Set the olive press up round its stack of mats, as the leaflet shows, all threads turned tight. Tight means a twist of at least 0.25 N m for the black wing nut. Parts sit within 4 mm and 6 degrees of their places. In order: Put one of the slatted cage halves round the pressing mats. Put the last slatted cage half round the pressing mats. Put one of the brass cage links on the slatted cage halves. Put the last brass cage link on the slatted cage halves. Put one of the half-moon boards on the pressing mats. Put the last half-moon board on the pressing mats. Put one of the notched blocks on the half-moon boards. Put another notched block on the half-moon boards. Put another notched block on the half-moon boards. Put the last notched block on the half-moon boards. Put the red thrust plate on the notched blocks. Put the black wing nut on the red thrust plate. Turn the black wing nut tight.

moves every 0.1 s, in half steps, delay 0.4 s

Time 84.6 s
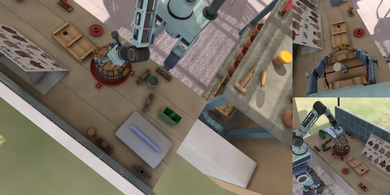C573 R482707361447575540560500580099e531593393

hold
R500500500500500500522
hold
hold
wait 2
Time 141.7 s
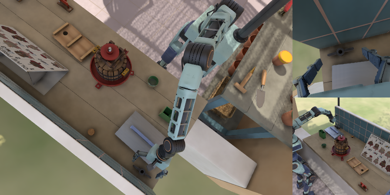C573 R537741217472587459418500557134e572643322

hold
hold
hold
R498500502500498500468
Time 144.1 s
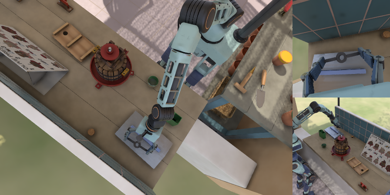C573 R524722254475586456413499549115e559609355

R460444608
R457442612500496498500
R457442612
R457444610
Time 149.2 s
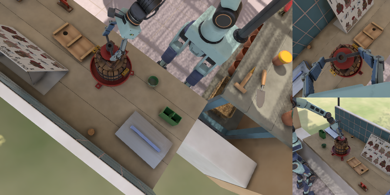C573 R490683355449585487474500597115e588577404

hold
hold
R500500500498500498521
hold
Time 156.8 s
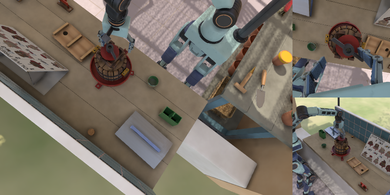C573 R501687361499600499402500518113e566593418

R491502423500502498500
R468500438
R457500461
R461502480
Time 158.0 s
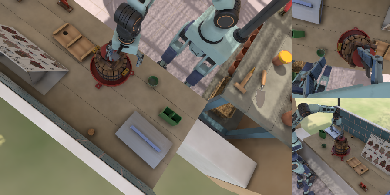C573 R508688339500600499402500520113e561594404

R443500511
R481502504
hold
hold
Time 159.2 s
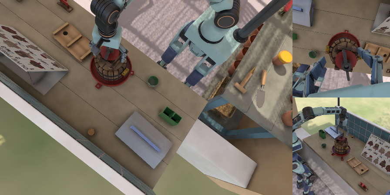C573 R490686351500600499402500520113e556601409

R500500500500500500460
R498500498500506500460
R498500498500538500460
R500500498500574500460
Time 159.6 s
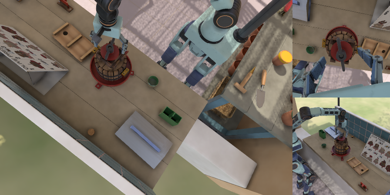C573 R490685355499600499402500520113e557600411

R502500500500590498460
R500500500500592498460
R498500500500594498460
R500500500500594500470
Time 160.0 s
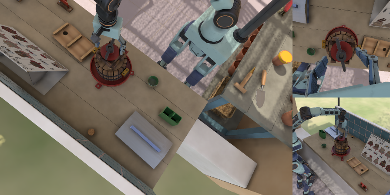C573 R490685355499600499405499532094e557599410

R500500500500594500500e505496495
R498500498498588500500
R498500498498570500500e500500500
R498500498500548500500e494506509
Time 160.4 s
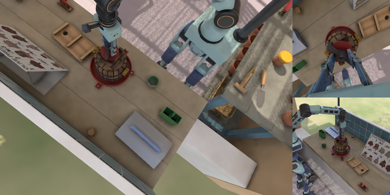C573 R490685355500600500454500589034e560595404

R498500498500538500500
R498500498498538500500
R498500498498538500500
R498500498498538500500e498502502
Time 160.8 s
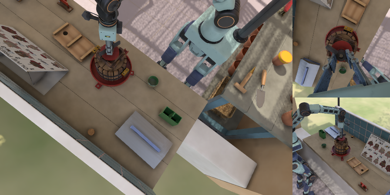C573 R490685355499600500511500599033e560595405

R498500498498536500500e494508509
R498500498498536500500
R498500498498538500500
R498500498498538500500
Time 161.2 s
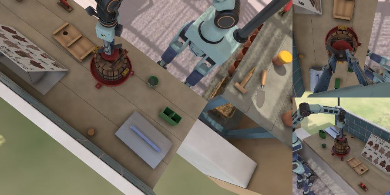C573 R490686355499600500539500592033e560595404

R498500498498536500500e497504505
R498498498498536500500
R498498498498538500500e498502502
R499498496500538500500
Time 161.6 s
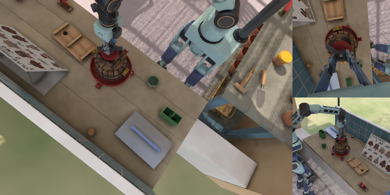C573 R490686355499600500560501580033e561595404

R498498498500536500500
R498498498498536500500e494504507
R498498498498536500500
R498498498498536500500
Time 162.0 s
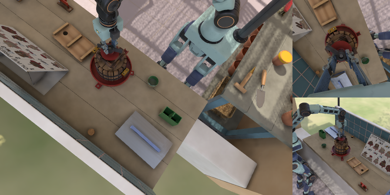C573 R490686355499600500582501557033e561595404

R499498496500538500500
R499498496500536500500e496504501
R498498498498538500500e494508511
R500500500500500500500e500500500
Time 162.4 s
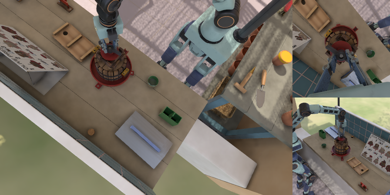C573 R490686355499600500593501536033e560595404

hold
hold
hold
hold
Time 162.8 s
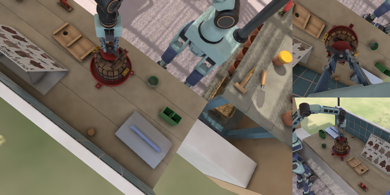C573 R490686355499600500599501511033e560595404

R500500500500496500529
hold
hold
hold
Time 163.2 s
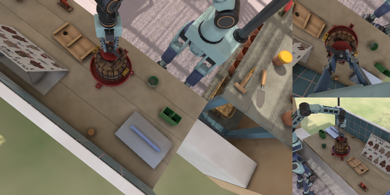C573 R490686355499600500599501515033e561595404

hold
hold
hold
R500486500
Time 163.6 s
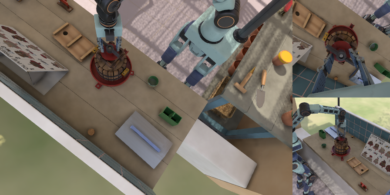C573 R490686355499600500599501516062e561595404

R500466500
R502440500
R508424502e512490511
R521424506e521482517
R538434514e537472520
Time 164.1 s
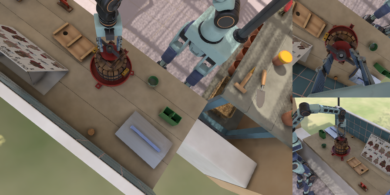C573 R490682355499600500599501517062e561594404

R556450517e547468530
R569466522e556466536
R565482523e550472537
R552490517e534486533
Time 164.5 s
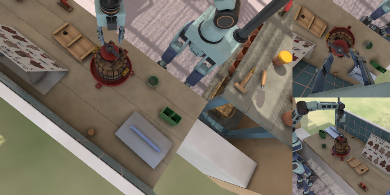C573 R495667357499600500599501516062e567589406

R529496508e516496522
Re502502509
hold
hold
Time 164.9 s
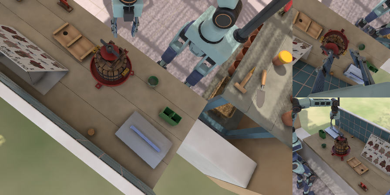C573 R508661361498600500599502516062e578583414

hold
hold
hold
hold
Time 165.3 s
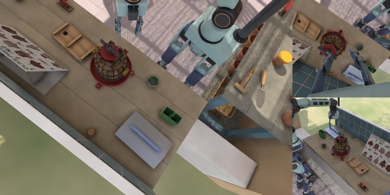C573 R509661361499600500599501516062e578584415

hold
hold
hold
hold
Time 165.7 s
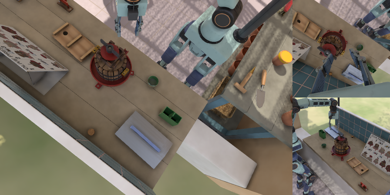C573 R509661361499600500599501516062e578584415

hold
hold
hold
hold
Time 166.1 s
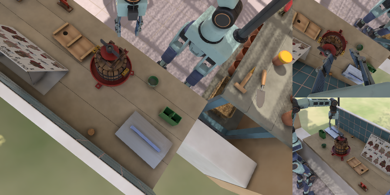C573 R509661361499600500599501516062e578584415

done
